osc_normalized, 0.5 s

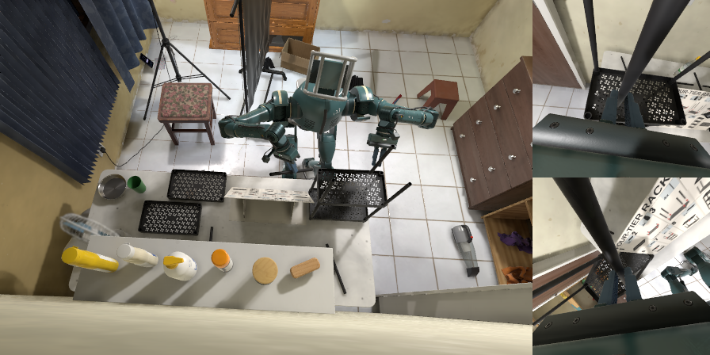R 446 -201 421, 39 37 -84, -61 -58 -54, 13. L 450 159 433, 74 -18 -65, -23 -97 0, 13. Base. Camera 961 -381 1582, -39 5 -92, 8 100 2

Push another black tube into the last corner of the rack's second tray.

[0.000, 0.000, 0.000, 0.000, 0.000, 0.000, 0.99, 0.000, 0.000, 0.000, 0.000, 0.000, 0.000, 0.99, -0.106, 0.469, -0.116]
